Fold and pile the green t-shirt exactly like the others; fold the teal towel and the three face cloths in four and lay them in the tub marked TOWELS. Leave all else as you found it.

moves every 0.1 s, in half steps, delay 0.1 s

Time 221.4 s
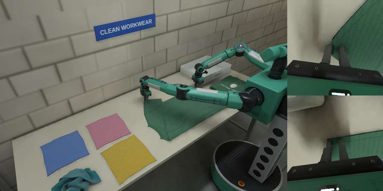C535 R614755634500600500556500417017e699663637 L489755590500600501556501417016e558691526

L506504495498500501497
R505506496500500500497 L506504495
L506504495499500498497
R505506496500500500497 L505504494499500498500e505498509
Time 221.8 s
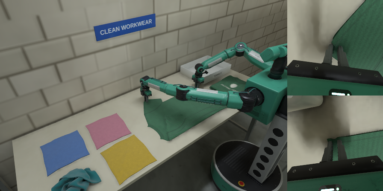C535 R615755633500600500556500417012e699662637 L490755589500600500556501417011e557691524

L505504494500500500497
R505506496500500500497
L506504495500500500497
R505506496500500500497
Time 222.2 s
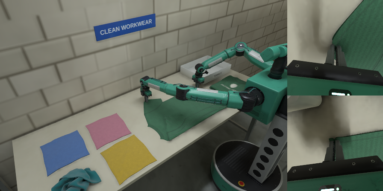C535 R615755633500600500556500417003e699662637 L490755589500600501556501417003e556689522

L505504496
hold
hold
L503504498497500500508
hold
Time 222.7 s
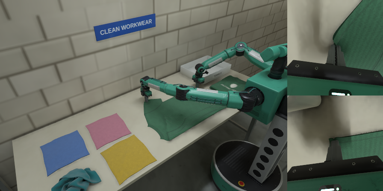C535 R615755632500600501556500417000e699661637 L490755588500600501555501417003e556689522

hold
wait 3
R503498498
R503490498
R503484500
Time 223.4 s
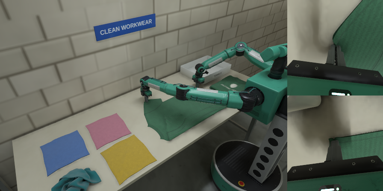C535 R615755632500600501556500417000e699661637 L490755588500600500556500417003e557689523

R503482500
hold
R502496499
hold
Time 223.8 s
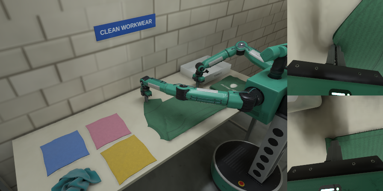C535 R615752632500600500556500417000e700660637 L490755588500600500556500417003e557689523

hold
hold
hold
R501500502
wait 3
R498496504500500500540
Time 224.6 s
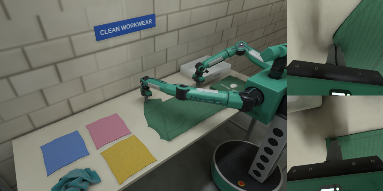C535 R615752632500600500556500417000e700660637 L490755588500600500556500417003e557689523

R495496509500500500540
R498498507498500501533
R500500503
R501500502
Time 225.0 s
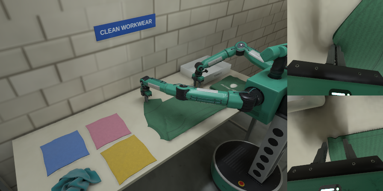C535 R614752634500600500556500417044e699661637 L490755588500600500556500417003e557689523

hold
hold
R505506496
R507514492
R507514492
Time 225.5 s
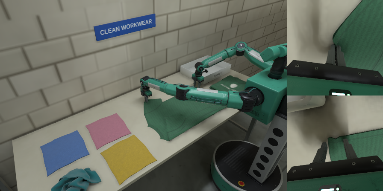C535 R614753634500600500556500417044e700661638 L490755588500600500556500417003e557689523

R504510495
R502506496
R502504496
hold
